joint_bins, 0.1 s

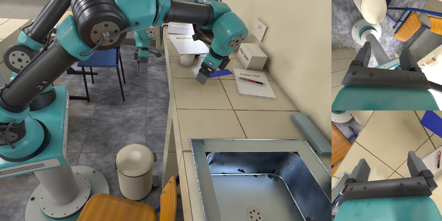R joints -9 43 61 1 78 59, 734 -202 1101, -2 36 -93, 77 60 21, 94. L joints -1 38 103 15 48 -12, 567 194 895, -14 -51 -85, -2 -86 52, 72. Camera 349 -795 1491, 27 70 -66, 95 -30 7

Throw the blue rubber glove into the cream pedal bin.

128 133 121 133 128 141 247 132 137 126 138 124 113 195
